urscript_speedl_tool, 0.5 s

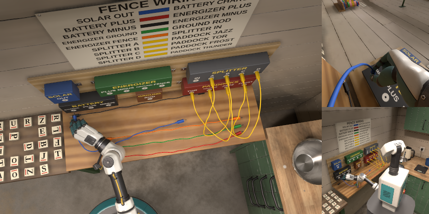R -360 1193 270, -49 39 78, -64 -76 -3, 2, tips 15 36 124, 16 60 126, 7 45 63, -10 43 56, -22 42 51. Base. Camera 1293, 0 96 27, 100 0 0

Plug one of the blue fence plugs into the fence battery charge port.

speedl(in_tool([-0.005, 0.005, 0.011, 0.11, 0.04, 0.07]), a=5)
rq_move(255)
set_thumb([0.000, 0.000, 0.000])
set_index([0.000, 0.000, 0.000])
set_middle([0.000, 0.000, 0.000])
set_ring([0.000, 0.000, 0.000])
set_little([0.000, 0.000, 0.000])
set_base([0.000, 0.000, 0.000])
